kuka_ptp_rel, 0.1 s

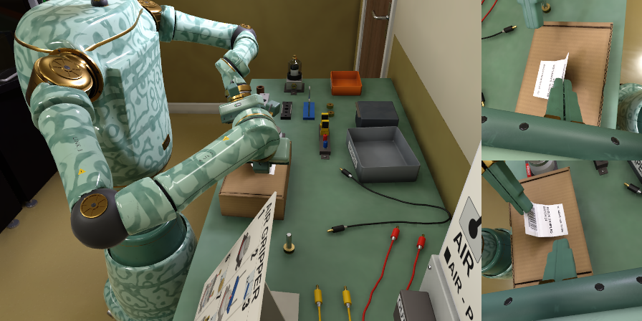R joints 60 54 -55 108 -105 83 -68, 460 -163 140, 3 64 -76, 100 -4 0, 0. L joints 77 23 -86 118 -146 72 -22, 410 -69 123, 25 -58 -78, -94 5 -34, 0. Torso joints 337. Base. Camera 528 -851 642, -15 80 -58, 99 13 -7

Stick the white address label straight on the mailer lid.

R: GRIP(0.5)
L: PTP_REL {A1 -0.76, A2 0.08, A3 -0.43, A4 -0.22, A5 -0.72, A6 -0.57, A7 0.11}
L: GRIP(0.4)
